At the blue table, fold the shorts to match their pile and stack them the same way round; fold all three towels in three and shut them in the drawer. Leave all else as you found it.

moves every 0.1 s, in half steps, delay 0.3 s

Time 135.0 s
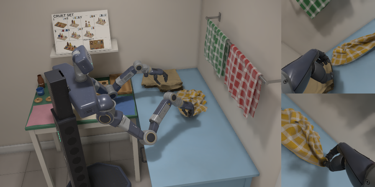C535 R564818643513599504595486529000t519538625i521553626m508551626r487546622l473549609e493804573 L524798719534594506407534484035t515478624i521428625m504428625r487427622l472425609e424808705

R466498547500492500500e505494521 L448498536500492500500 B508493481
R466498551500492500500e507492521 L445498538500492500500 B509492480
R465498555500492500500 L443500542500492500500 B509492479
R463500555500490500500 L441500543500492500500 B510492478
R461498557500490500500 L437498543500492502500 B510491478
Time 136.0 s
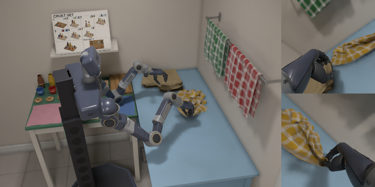C535 R564817643513599504595486529000t519538625i521553626m508551626r487546622l473549609e501803569 L524797719534594506408535483035t515478624i521428625m504428625r487427622l472425609e434817700

R458498560500490500500 L436498545500490502500 B510491477
R458498558500490500500 L434498544500490502500 B510491477
R461498557500490500500 L436498545500490500500 B510491477
R463498555502490498500 L439498543500492500500 B510491477
R463498555502490498500 L441500541500492502500 B510491478
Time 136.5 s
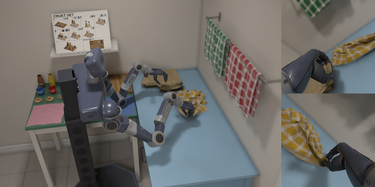C535 R564818644513599504595486529000t519538625i521553626m508551626r487546622l473549609e505801566 L524798719534594506408534483035t515478624i521428625m504428625r487427622l472425609e440820695

R463498553500492500500 L443498538500492500500 B509492479
R466498549500492500500e505488531 L445498538500492500500 B509492480
R466498547500492500500e504488527 L448498536500492500500 B509493481
R471498544500492500500 L452498533500492500500 B508493482
R473500540500494500500 L455498531500494502500 B507493483
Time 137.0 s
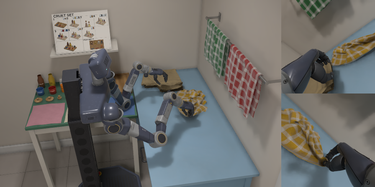C535 R564818643514599504595486529000t519538625i521553626m508551626r487546622l473549609e509799563 L524798719534594506408535484035t515478624i521428625m504428625r487427622l472425609e449823689

R474498536502494500500 L457498528500494502500 B506494485
R475498532502494500500 L462496524500494500500 B506495486
R477498531500494500500 L466498525500494500500 B506495487
R482498527 L471500520 B505496489
R484498522500496500500 L475500514500496500500 B504497491
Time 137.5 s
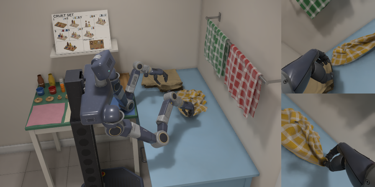C535 R564818643513599504595486529000t519538625i521553626m508551626r487546622l473549609e510798562 L524797718534594506408534483035t515478624i521428625m504428625r487427622l472425609e454823686

R485498516 L478498513 B503497492
R488498512 L482498509502498500500 B502497494
R493498507500498498500 L487498506 B502498496
R495498503 L491498503
hold
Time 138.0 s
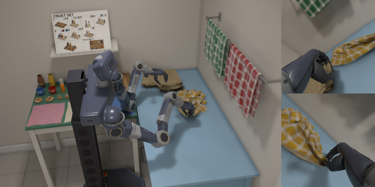C535 R564818643513599504595486529000t520538625i521553626m508551626r487546622l473549609e511797562 L525798719534594506408534484035t515478624i521428625m504428625r487427622l472425609e458824683

hold
hold
hold
hold
hold
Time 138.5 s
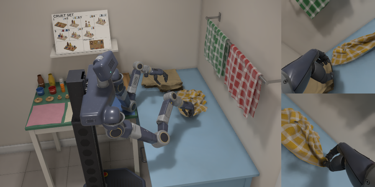C535 R565818643514599504595486529000t520538625i521553626m508551626r487546622l473549609e511797561 L524798719534594506407534484035t515478624i521428625m504428625r487427622l472425609e459824683

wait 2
R498500498e498496500 L498500498e497498493
Re496492499 Le492492487
Re494486497 Le489488482
Re492482497 Le487484478
R498500498e490480496 Le484480473
Re490478496 Le484476471
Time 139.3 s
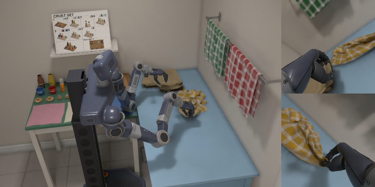C535 R565818643514599504595486529000t520538625i521553626m508551626r487546622l473549609e511796561 L524798719534594506407534484035t515478624i521428625m504428625r487427622l472425609e458823682

Re490476496 Le484476471
Re490478496 Le484476473
R498498498e492478497 Le487476478
Re494482499 Le491480482
R498498498e496486499 L498496500e494484487
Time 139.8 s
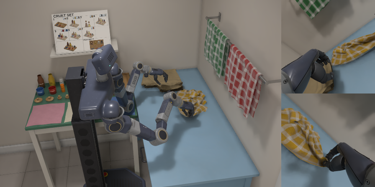C535 R565818643514599504595486529000t520538625i521553626m508551626r487546622l473549609e508790560 L524798719534594506407534484035t515478624i521428625m504428625r487427622l472425609e454817675

R498496500 Le497490493
hold
hold
hold
hold
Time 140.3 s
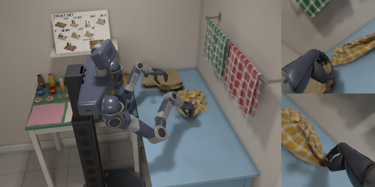C535 R565818643514599504595486529000t520538625i521553626m508551626r487546622l473549609e507786559 L524798719534594506407534484035t515478624i521428625m504428625r487427622l472425609e451812670

hold
L516502490500502502500
L535506481499502504500
L553510474499504506500
L565512470501506508500
L572514467501506508500
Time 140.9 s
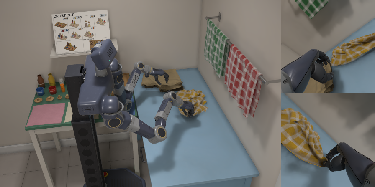C535 R564818643514599504595486529000t520538625i521553626m508551626r487546622l473549609e507786559 L527798718533594505407533485035t515478624i521428625m504428625r487427622l472425609e452812670

L572514467499504508500
L572514467499504508500
L570514466501506506500
L570514468501506506500
L572514467499506508500
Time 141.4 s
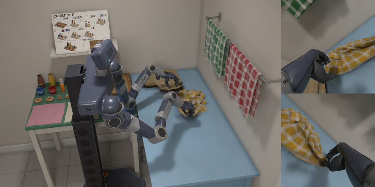C535 R565818643514599504595486529000t520538625i521553626m508551626r487546622l473549609e507786560 L546803709525597503404525489035t515478624i521428625m504428625r487427622l472425609e459810673

L572512467499506508500
L570512466501506506500
L570514468501504506500
L570514466499504506500
L572514467499506508500
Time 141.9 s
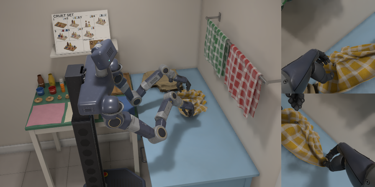C535 R565818643514599504595486529000t520538625i521553626m508551626r487546622l473549609e507786559 L566807701517598501402517495035t515478624i521428625m504428625r487427622l472425609e470805677

L569512470499506508500
L552508476499504504500
L535506481500502502500
R496498497 L516502490
hold
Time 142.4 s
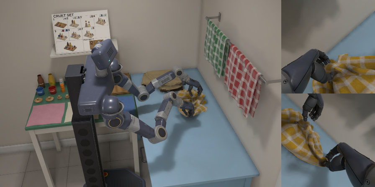C535 R565818643514599504595486529000t520538625i521553626m508551626r487546622l473549609e507786559 L585812692509600500400509500035t515478624i521428625m504428625r487427622l472425609e484795679

hold
hold
hold
hold
L499498496
L501498494
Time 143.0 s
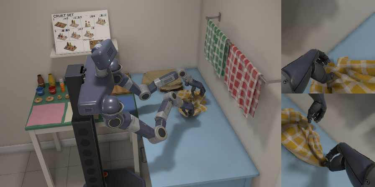C535 R564818643514599504595486529000t519538625i521553626m508551626r487546622l473549609e507786559 L588813691509600500400509500035t515478624i521428625m504428625r487427622l472425609e488793678

hold
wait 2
R500490498508496499500 L504498488502506502500
R503482496516492500500 L514500478502512502500
R505478495522488501500 L523500469501518504500
R507472497526484500500 L528502462501524504500
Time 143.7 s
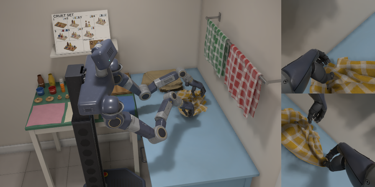C535 R564818643514599504595486529000t519538625i521553626m508551626r487546622l473549609e507786559 L589813690509600500400509500035t515478624i521428625m504428625r487427622l472425609e488793678

R508468499530484501500 L529502460501526504500
R506468499530484501500 L529504460501524504500
R507470497531484499500 L531504460501524504500
R507472497530484501500 L528504462501524504500
R507476497524488500500 L521500469499518504500
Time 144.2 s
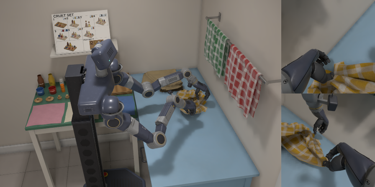C535 R566811644512596526591479536000t520538625i521553626m508551626r487546622l473549609e505790551 L595814682504600500402504519035t515478624i521428625m504428625r487427622l472425609e495786677

R505482497516492499500 L514500478500512502500
R500490498508494499500 L506498489500506500500
R498496500504498501500 L499498496500502500500
hold
hold
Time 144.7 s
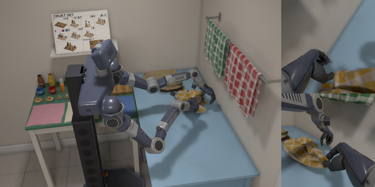C535 R568804644507587549586469541000t520538625i521553626m508551626r487546622l473549609e502793545 L602815673500600500407500537035t515478624i521428625m504428625r487427622l472425609e503775674

L498498500
hold
R499498496
R497498495
R497498495
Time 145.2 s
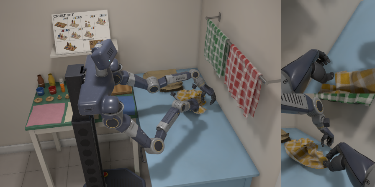C535 R568804645507586551586469541000t520538625i521553626m508551626r487546622l473549609e502793544 L603815673500600500407500538035t515478624i521428625m504428625r487427622l472425609e504775674

hold
hold
hold
hold
hold
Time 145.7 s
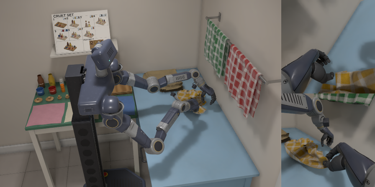C535 R568804644507586550586469541000t520538625i521553626m508551626r487546622l473549609e502793544 L603815673500600500407500538035t515478624i521428625m504428625r487427622l472425609e504774674

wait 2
R502486498498502498500 L488486514499500496500
R509470497497502495500 L477474533499500494500
R512454498495504493500e526474504 L468466550497500491500
R514442498495506491500 L461460557496500489500
R515436496495506491500 L457458558494500487500
R513434494495506491500 L457460556494500487500e468516534
R509432493495506491500 L458462550496500489500
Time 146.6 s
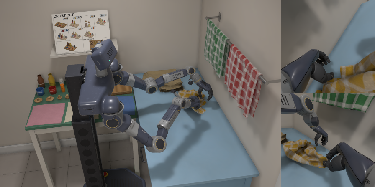C535 R571797644511587548585467540000t520538625i521553626m508551626r487546622l473549609e505790545 L598810681506600498407506537035t515478624i521428625m504428625r487427622l472425609e500778678

R507432493495504491500 L456464546496500489500
R507430491495504491500 L455468544496496487500
R505426491497506491500e525462506 L455470540496492487500
R504424490498504490500e524460504 L454470537496490487500
R504424488498504490500e521460505 L452470535494490487500
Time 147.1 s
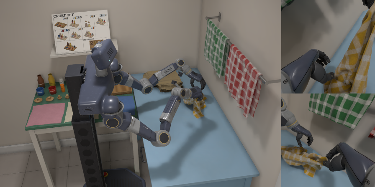C535 R575779642521588543584462538000t520538625i521553626m508551626r487546622l473549609e511782547 L587799696518598493409519536035t515478624i521428625m504428625r487427622l472425609e491785686

R502420490500504490500e519458507 L452474533494490487500
R502420490499504492500 L451476531496490485500
R502418488499504492500 L449478526496490485500
R502418488498504490500 L452480523496492487500
R500432490499504492500 L461484516498494490500
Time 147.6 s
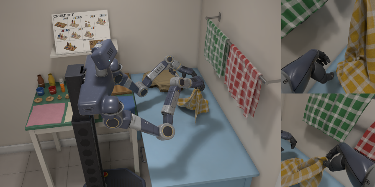C535 R577758640531586540582455535000t520538625i521553626m508551626r487546622l473549609e517771549 L575792707532595491409533526035t515478624i521428625m504428625r487427622l472425609e482792687

R499454492501504494500 L472490512499494494500
R499478494 L487494504498498498500
L496496499
R498498498
hold
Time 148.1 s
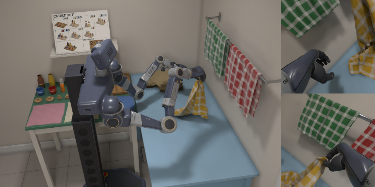C535 R578740638538585538580450532000t520538625i521553626m508551626r487546622l473549609e521761551 L565788712542591491412542519035t515478624i521428625m504428625r487427622l472425609e474798686

hold
hold
hold
hold
hold
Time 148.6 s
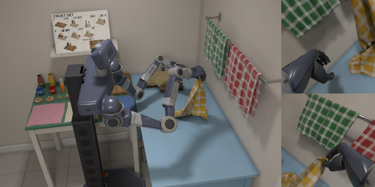C535 R578740638538585538580450532000t520538625i521553626m508551626r487546622l473549609e521761551 L565788712541591491411542519035t515478624i521428625m504428625r487427622l472425609e474798686

hold
hold
hold
hold
hold
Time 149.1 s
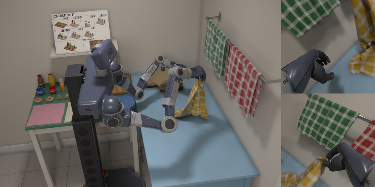C535 R578740638538584538580450532000t520538625i521553626m508551626r487546622l473549609e521761551 L565788712541591491411542519035t515478624i521428625m504428625r487427622l472425609e474798686

hold
hold
hold
hold
hold
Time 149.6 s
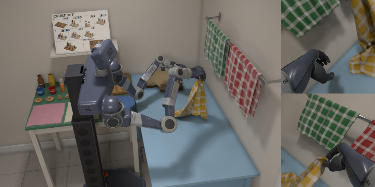C535 R578740638538584538580450532000t520538625i521553626m508551626r487546622l473549609e521761551 L565788712541591491411542519035t515478624i521428625m504428625r487427622l472425609e474798686

hold
hold
hold
hold
hold
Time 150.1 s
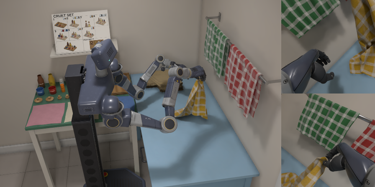C535 R578740638538584538580450532000t520538625i521553626m508551626r487546622l473549609e521761551 L565788712541591491411542519035t515478624i521428625m504428625r487427622l472425609e474798686

hold
hold
hold
hold
hold
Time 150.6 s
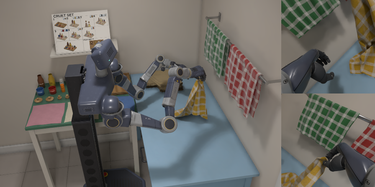C535 R578740638538584538580450532000t520538625i521553626m508551626r487546622l473549609e521761551 L565788712541591491411542519035t515478624i521428625m504428625r487427622l472425609e474798686

hold
hold
hold
hold
hold
hold
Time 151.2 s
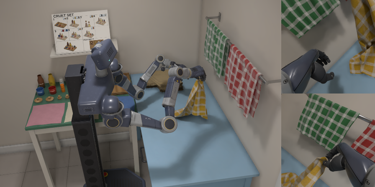C535 R578740638538584538580450532000t520538625i521553626m508551626r487546622l473549609e521761551 L565788712541591491411542519035t515478624i521428625m504428625r487427622l472425609e474798686

hold
hold
R499508484498500502500 L501502496502500502500
R499520465495502503500 L505504495501502504500
R500532449495504503500e496520463 L507506493501504506500
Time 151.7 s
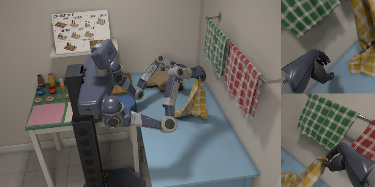C535 R578740638538584538580450532000t520538625i521553626m508551626r487546622l473549609e521761551 L565788712541591491411542519035t515478624i521428625m504428625r487427622l472425609e474798686

R501542439495504505500 L509510491503506507500
R500548437495504505500 L509512491503506509500
R499548439493506505500 L509510491503506509500
R499548441493506507500 L509510491503506509500
R499548443493504507500 L509512493503506509500
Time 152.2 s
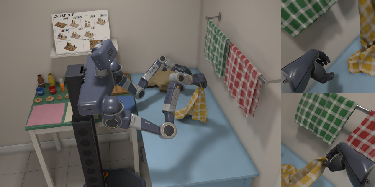C535 R578749626536587533583454532000t520538625i521553626m508551626r487546622l473549609e520765544 L567790711536593491410537523035t515478624i521428625m504428625r487427622l472425609e476797687

R499550443493504505500 L509514491503506509500
R500552445493504505500e478528462 L509512491503506507500
R498554447493504505500e477526466 L509512491503506507500
R498554449493506507500e474528472 L509512491503506509500
R497556453493506507500e473528476 L509514491503506509500
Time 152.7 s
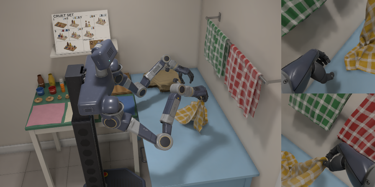C535 R578763611533591526587460530000t520538625i521553626m508551626r487546622l473549609e514775534 L570794709527596491409529529035t515478624i521428625m504428625r487427622l472425609e479794688

R497556455493504507500 L509514493503506507500
R497556457495504507500 L507514493503504507500
R497556457495504507500 L507512491503504505500
R497560457493504509500 L509514491501506504500
R496562459493504509500 L509516491501506504500
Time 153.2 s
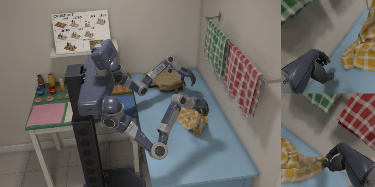C535 R578781596527595518591469528000t520538625i521553626m508551626r487546622l473549609e505785524 L573799707519598493409520535035t515478624i521428625m504428625r487427622l472425609e482790689

R496562459493504509500 L507516491503504505500
R496564461493504509500e472520485 L507514491503504505500
R496564463495504509500e472520485 L507514491503506505500
R494564463495504507500e471520491 L507516491503506507500
R493568465493504507500e471520493 L507518491503504507500
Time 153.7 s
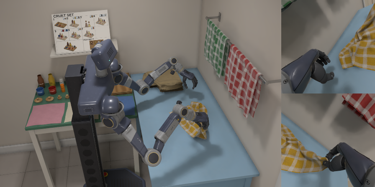C535 R577796586520597512594477527000t520538625i521553626m508551626r487546622l473549609e498791521 L575803706515599494410516540035t515478624i521428625m504428625r487427622l472425609e484789689

R495568467493506507500 L509516491503504505500
R493570469495506509500 L507516493501506504500
R492568470495504509500 L507516493501506504500
R493554479495502505500 L505512493
R496536485495502503500 L503508494502502502500
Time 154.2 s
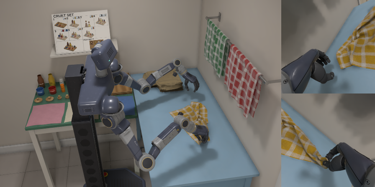C535 R575818575512599505596487523000t520538625i521553626m508551626r487546622l473549609e488798519 L578809703508600496411509545035t515478624i521428625m504428625r487427622l472425609e487786689

R497518491
hold
hold
hold
hold
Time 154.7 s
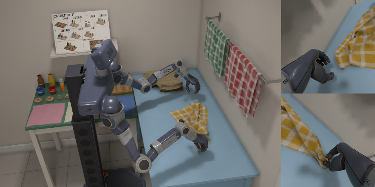C535 R575827572508600502597491522000t520538625i521553626m508551626r487546622l473549609e484801520 L579811703506600497412507547035t515478624i521428625m504428625r487427622l472425609e488785689

hold
R498498502
hold
R498498500
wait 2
R499496496t500535482i499481491m497489494r500503500l499502501 L501502492502502500500
R499494496t498515493i500499499m496502499r500508500l497511502 L506506487
R499496496t496491499i501513499m496516499r499524502l498518501 L509510481502504502500
Rt496482500i502517500m498517500r499523500l500522500 L509512479502504502500
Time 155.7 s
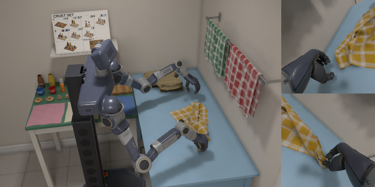C535 R575826572509600502597491522000t520538625i521553626m508551626r487546622l473549609e484800520 L579811703506600496412507547035t515478624i521428625m504428625r487427622l472425609e488785689

Rt497478501i501518499m499514499r501516500l502514499 L510514477502504502500
Rt499488501i500510500m499510500r501507499l502508499 L507516479502504502500
Ri500503500l501504499 L507516481502504502500
R498496500 L507518483502504502500
R498484498t500501500m500501500 L506516485502506502500
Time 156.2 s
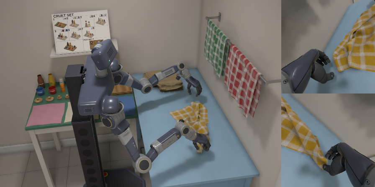C535 R575826572509600502597491522030t515524624i521570626m504567625r487571622l471572610e484800519 L582815698504600498414505550035t515478624i521428625m504428625r487427622l472425609e490784687

R497468495 L504518486502506502500
R495456493e518482487 L502518486502504502500
R493450495 L502518488502504502500
R489454504502498500500 L501518492
R487462516502496502500 L499520494500502500500
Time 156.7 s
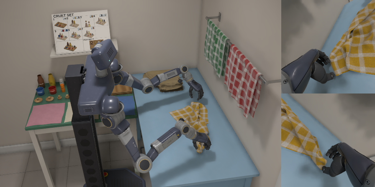C535 R575822571509600502597491522038t515521625i521573626m504573625r487574622l472576609e485799519 L584820694501600499416501554035t515478624i521428625m504428625r487427622l472425609e492783685

R481470531502496502500 L497524495
R477472545502496502500 L499522496
R471476558502496502500 L499522496
R467482566504496503500 L498524498
R473490558 L498520498
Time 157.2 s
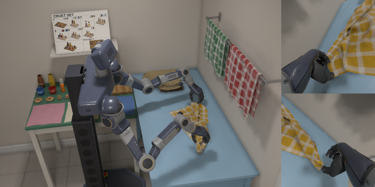C535 R572811575508600503597492524037t515521625i521573626m504573625r487574622l472576609e490796518 L585826692500600500417500556035t515478624i521428625m504428625r487427622l472425609e493784684

R479496543502498500500e516492515 L496512497
R488498522e509494505 L496506497
R495498505
hold
L498502500
